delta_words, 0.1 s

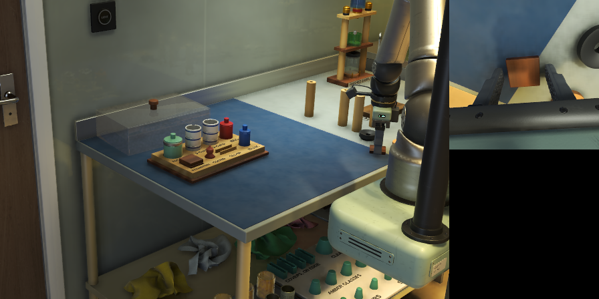R 442 721 1765, 0 100 0, 21 0 98, 57. Camera 738, 1 39 92, 100 -3 0

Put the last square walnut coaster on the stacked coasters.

R down 2
